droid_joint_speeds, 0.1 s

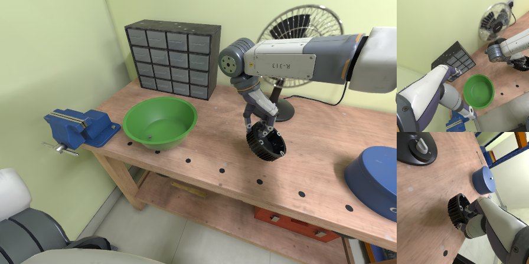R joints 115 -1 -115 72 -68 107 -46, 522 -14 994, -27 6 -96, 24 -96 -13, 1, tips 15 38 123, 21 56 126, 4 53 125, -12 56 123, -27 57 109. L joints 147 50 -83 98 107 -109 52, 391 233 1340, 0 0 -100, -100 0 0, 96, tips 15 12 123, 21 -106 124, 4 -106 125, -13 -107 122, -28 -104 102. Torso joints 627. Camera 127 27 1342, 67 23 -70, 33 -94 0

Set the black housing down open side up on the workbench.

[-0.15, 0.04, -0.21, 0.22, -0.20, -0.11, 0.19, 1.00, 0.000, 0.000, 0.000, 0.000, 0.000, 0.000, 0.000, 0.000, 0.000, 0.000, 0.000, 0.000, 0.000, 0.000, 0.000, 0.01, 0.01, 0.01, 0.01, 0.01, -0.01, 0.01, 0.00, 0.000, 0.000, 0.000, 0.000, 0.000, 0.000, 0.000, 0.000, 0.000, 0.000, 0.000, 0.000, 0.000, 0.000, 0.000, 0.000]
